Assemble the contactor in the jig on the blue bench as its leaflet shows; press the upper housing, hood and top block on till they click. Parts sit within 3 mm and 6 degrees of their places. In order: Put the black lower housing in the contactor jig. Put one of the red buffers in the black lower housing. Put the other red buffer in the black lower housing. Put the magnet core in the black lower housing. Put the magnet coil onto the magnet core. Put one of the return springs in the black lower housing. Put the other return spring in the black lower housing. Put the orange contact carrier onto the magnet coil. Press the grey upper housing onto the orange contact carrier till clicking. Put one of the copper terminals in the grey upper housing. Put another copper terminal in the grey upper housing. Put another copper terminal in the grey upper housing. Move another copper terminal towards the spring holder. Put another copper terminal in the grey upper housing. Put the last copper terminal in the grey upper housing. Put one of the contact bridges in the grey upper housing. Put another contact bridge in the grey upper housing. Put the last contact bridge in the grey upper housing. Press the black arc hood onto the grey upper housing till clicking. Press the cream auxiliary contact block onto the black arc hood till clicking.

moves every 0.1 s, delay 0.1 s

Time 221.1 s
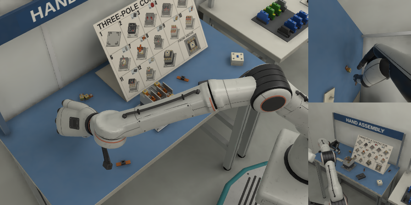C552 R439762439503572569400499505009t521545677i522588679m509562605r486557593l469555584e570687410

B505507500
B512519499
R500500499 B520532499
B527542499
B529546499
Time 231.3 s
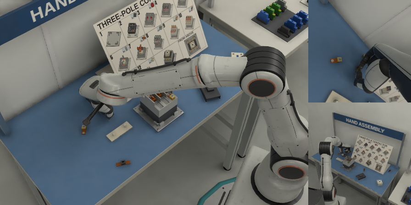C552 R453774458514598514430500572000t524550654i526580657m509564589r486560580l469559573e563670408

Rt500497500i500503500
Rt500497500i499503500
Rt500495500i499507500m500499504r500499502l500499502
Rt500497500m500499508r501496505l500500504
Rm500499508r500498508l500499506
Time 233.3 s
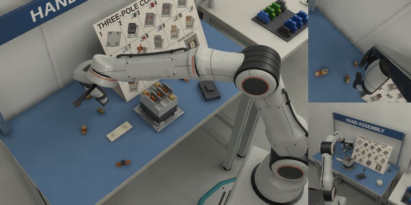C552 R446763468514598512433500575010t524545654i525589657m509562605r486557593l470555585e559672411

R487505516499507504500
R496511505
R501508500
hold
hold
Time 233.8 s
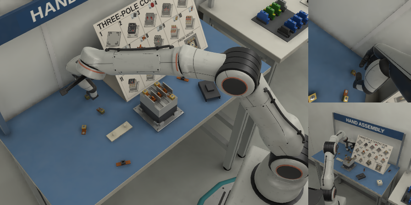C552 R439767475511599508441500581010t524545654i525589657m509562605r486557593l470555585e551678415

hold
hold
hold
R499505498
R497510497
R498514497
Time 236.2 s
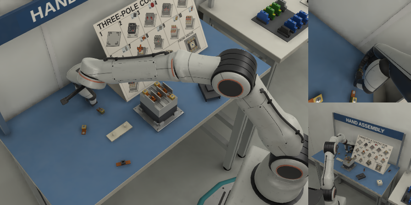C552 R438775474511599508441500581001t524549654i526581656m509562604r486557593l470555584e549679415

Ri501493497m500500495r500500496l501501496
R501498500t501508497i502492497m500500495r500500496l501501496
R501496501i501492497r500500496
R501492501m500500496r500501496l500501497
R501488500m500500496r500501496l500501497
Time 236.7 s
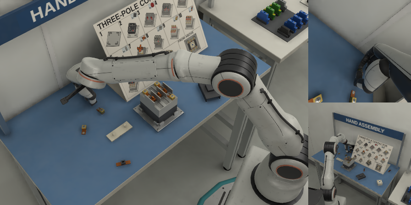C552 R438774474511599508441500581000t525550654i526580656m509562596r486557586l471556578e549679415

R501486499
R501487500m500500496r499501496l500501497
R501492500
Rm500501497r499501498l500501498
R501499500m500502498r500502498l500501498
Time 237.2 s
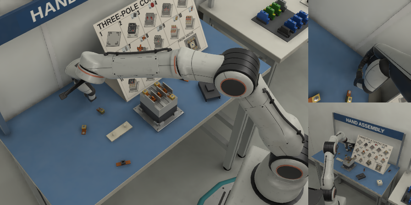C552 R438769474511599508441500581000t525550654i526580656m510562591r486558581l469558573e550678415

hold
R502498499500499500500
R504495495499497500500
R507490488499493501500
R513485474498486501500
R519484462497480501500
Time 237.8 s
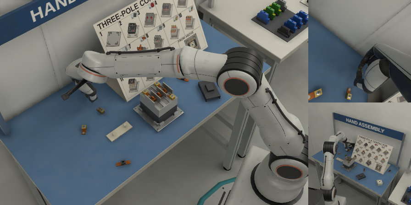C552 R439767472510599508437500577000t525550654i526580656m510564589r486560579l469559572e553676414

R523483454496476501500
R526483452495474501500
R528484460495474501500
R530485470495475500500
R531486479495477499500
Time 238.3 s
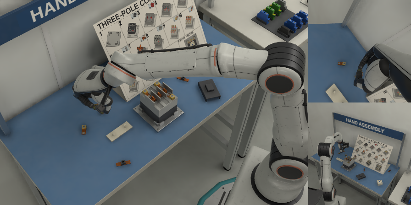C552 R451759449505600507410502543000t524550654i526580656m510564589r486560579l469559572e575665407

R532486486494478498500
R533486491494478498500
R534487496495478498500
R537486500495478498500
R540486503495477497500
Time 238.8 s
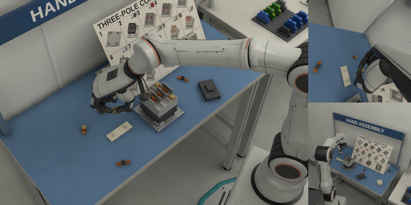C552 R468752441505600504400505501000t524550654i526580656m510564589r486560579l469559572e590662403

R544484506495474497500
R548484509495472496500
R550484510496472495500
R547488510496474494500
R534501507497481494500
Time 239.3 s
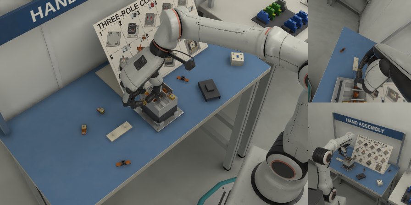C552 R493744445507600502412507454000t524550654i526580656m510564589r486560579l469559572e596662402

R521514505498488495500
R510519502
R503516501
R501509500
hold
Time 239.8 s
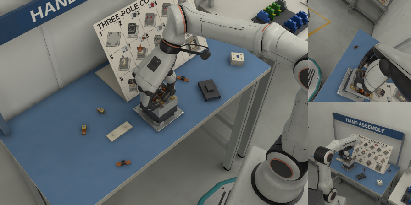C552 R504750447512599502423510437000t524550654i526580656m510564589r486560579l469559572e594662404

R500499500500499500500
R500499500
hold
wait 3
R500500499
hold
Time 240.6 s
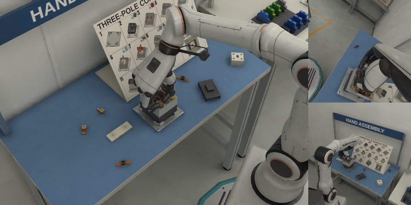C552 R503751447512599502424511436000t524550654i526580656m510564589r486560579l469559572e593662405

hold
hold
R502500501
R503501502
R502503502
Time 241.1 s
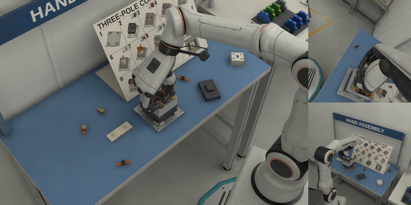C552 R504751447512599502424511436000t524550654i526580656m510564589r486560579l469559572e593662405

R501503501
R500502499
R499501498
R499500498
R499500499
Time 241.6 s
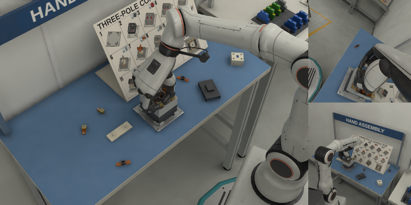C552 R503752447512599502424511436000t524550654i526580656m510564589r486560579l469559572e593662405

R500500500499500501500
R500500501498500503500
R501501502498500504500
R501501502499500504500
R501501502502500504500
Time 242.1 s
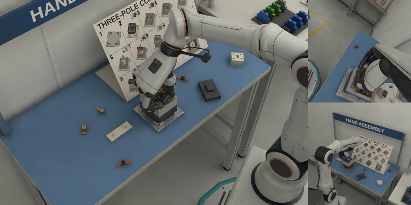C552 R503753447508600499423506436000t525550654i526580656m510564589r486560579l469559572e593662405

R501501501505500505500
R502502500507500506500
R502502499507499506500
R501501500505499504500
hold
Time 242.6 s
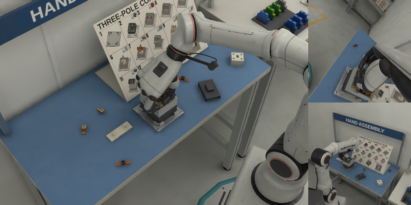C552 R503754447498600509424504436000t525550654i526580656m510564589r486560579l469559572e599662400

hold
Rt500506498i501494497r499501500
Rt500502499i500498499r500501500
Rt500499500i500501500r500499500
Rt500499500r500499500
Rt500498500i500502500
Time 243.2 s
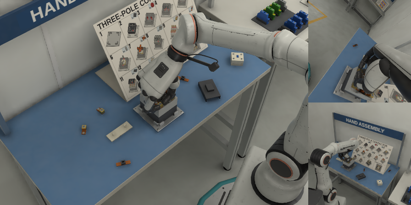C552 R503754447498599510424505436002t525549654i526581656m510564589r486560580l469559572e600662399

hold
hold
R501495500i499502501
R500489500
R498483503497500499500t500501500i499502500m500499503r500499502l500499502
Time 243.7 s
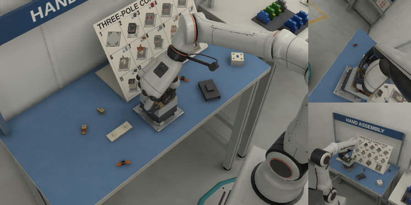C552 R503753448498600510423505436004t524548654i526583656m510564589r486559580l469559572e600662399

R497482505495500499500i500501500m500499508r500499505l500499504
R496485507494501499500t500501501i500501500m499499508l501497508
R496490506494501499500m499500509r500499509l501499506
R498495504496500499500m499499508l501499503
Rm500499507r500500505l500500502
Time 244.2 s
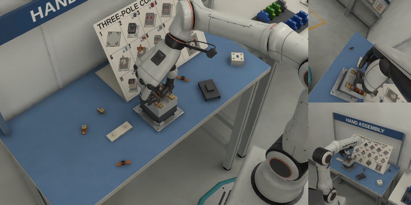C552 R501745450499600502423500436004t525548655i525585657m509562598r486558586l469556579e596662403

Rm500500503r500500503l500500502
R500500500m500501502r500500503
R500498500t500497500i500502500l501500502
R500492500t500496500i500503500r500500502l501500502
R497485499500502500500m500500501
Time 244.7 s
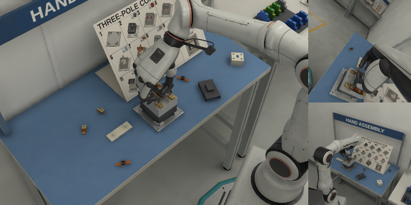C552 R501744450500600500423500436006t525547655i525586657m509562605r486557593l469556582e595662404

R480486499499508499500l500499502
R462491498497515498500i499501500
R450503498496519498500
R446510497497521499500l501500501
R444514497497522500500
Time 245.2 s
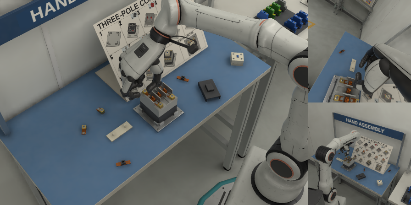C552 R487740449503600496412501452010t525544655i525589657m509562605r486557594l469555584e590662407

R444515497497523501500
R444516497496523501500
R446515497496522502500
R449518497497521503500
R455522497498519503500
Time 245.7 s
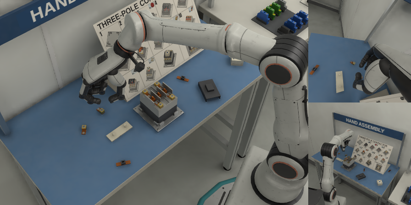C552 R456749447504599486400502492010t525544655i525589657m509562605r486558594l470556585e575666414

R466528498499515503500
R478530499500509503500
R490526499500505503500
R498519499
R502510500
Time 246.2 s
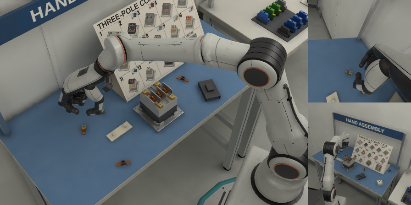C552 R439763446499598483401501514010t525544655i525589657m509562605r486558594l470556585e564671416

hold
hold
hold
R500504495
R499509490
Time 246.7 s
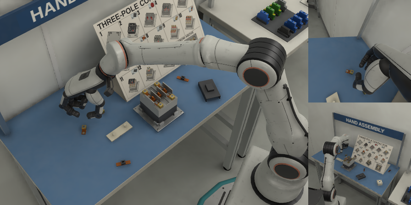C552 R439766446497599483401499515010t525544655i525589657m509562605r486558594l470556585e564671416

R500512490
R500512493
R501512496
R501511498
R501506500
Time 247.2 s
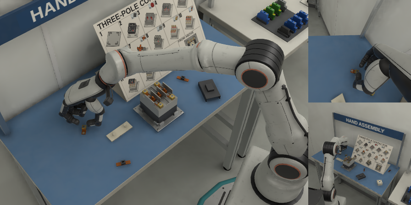C552 R439772442497599483401500515010t525544655i525589657m509562605r486558594l470556585e563671415

hold
hold
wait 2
Rt500503500i501497500
Rt500505500i501495500
Ri501495500
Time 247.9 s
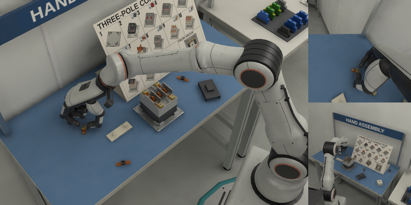C552 R439774442497599483401499515008t525546655i525588657m509562605r486558594l470556585e562672415

Rt500504500i500494500
Ri500494500
Rt500503500i501494500
Rt500503500i501494500
Rt500499499i500499499
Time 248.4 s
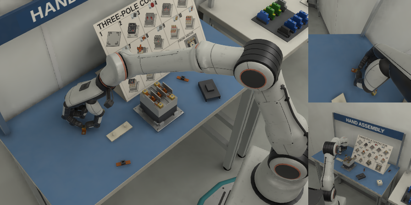C552 R439774442497599483401499515000t525551655i526580658m509562605r486558594l470556585e562672415

Rt500503498i500495497m500500499r500500498l500500498
Rt501508495i501492494m500500495r500500496l500500496
Rt501512495i502490494l501500496
Rt501510495i502491495m500500495r500500496l501501496
Rt501506497i501495497m500500496r500500496l501501496
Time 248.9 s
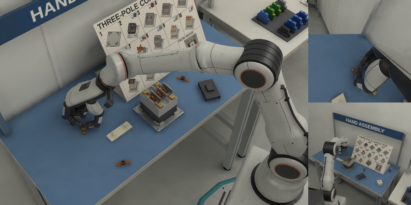C552 R439774442497599483401500515000t524550655i526579657m509562601r486557590l470556581e562672415

Rt501505498i501496498m500500496r500500496
Rm500500496r499501496l500501497
Rm500500496r499501496l500501497
Rm500500496r499501496l500501497
R501497500m500500496r500501496l500501497
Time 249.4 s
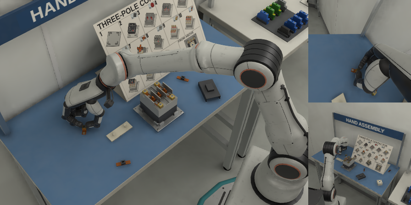C552 R439774442497599483401500515000t525550655i526579657m509562594r486558583l470558575e562672415

R501492500m500501496r500501497l500501497
R501487500
R501486500m500502498r500502498l500501499
R501487500
R501491500
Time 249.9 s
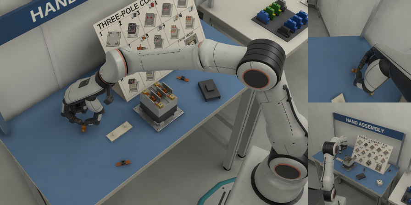C552 R439769442497599483401499515000t525550655i526579657m509564589r486560580l469559572e564671415

hold
hold
R501490500
R502478501500499500500
R509464504502496500500t500506497i500495497r499501499
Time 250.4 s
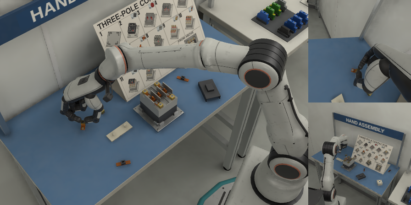C552 R439765441497598483401499515000t525550655i526579657m509564589r486560580l469560572e564670414

R519457507503493501500t500505498i500496498
R534460513505488503500t501506497i501495497
R548470520508482504500t501507497i501494497
R556480523508479505500t501508496i501493496
R559485523508479505500t501509496i501492496
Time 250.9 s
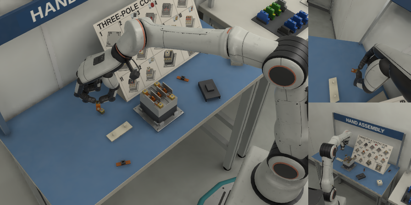C552 R458746450493600494401492488000t525550655i526579657m509564589r485561579l469560572e582664410

R560487524507479506500t502510495i502491495
R559488524506479506500t502511495i502490495
R559490525506480506500
R555493523505481506500t502513494i502489494
R540504517503486504500
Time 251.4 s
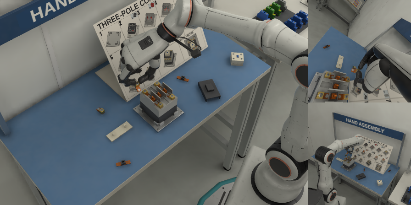C552 R486740463479598503413483454000t525550655i526579657m509564589r485561579l469560572e594662406

R525515511501491501500
R512521505500495499500
R504519502
R501512500t501511495i501491495
Rt501510495i501492496
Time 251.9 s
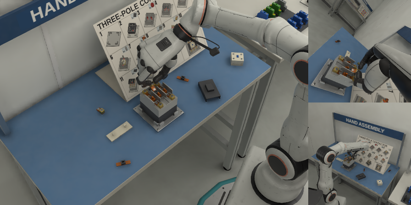C552 R495748467475597503419481444000t525550655i526579657m509564589r485561579l469560572e594662408

Rt501506497i501495498m500500499
hold
hold
R499501499500500499500
R498502498
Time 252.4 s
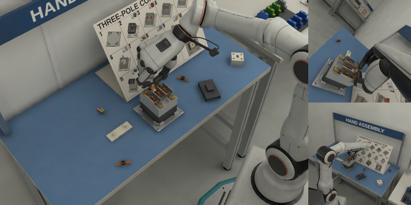C552 R495748467476597503419482444000t525550655i526579657m509564588r485561579l469560572e593662408

R499502499
R501502500
hold
R502500501
R502500501
